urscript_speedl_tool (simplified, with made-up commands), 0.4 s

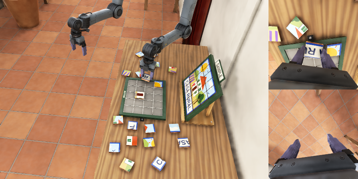R -356 928 1304, 0 100 0, 81 0 -58, 94. L 115 975 1105, 0 100 0, 91 0 -42, 54. Base. Camera 1873, 2 71 71, 100 -3 0

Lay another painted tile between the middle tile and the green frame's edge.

right: speedl(in_tool([0.000, 0.000, 0.000, 0.00, 0.00, 0.00]), a=5)
right: rq_move(0)
left: speedl(in_tool([-0.155, -0.050, -0.002, 0.00, 0.00, -1.85]), a=5)
left: rq_move(134)
set_base([0.000, 0.000, 0.000])
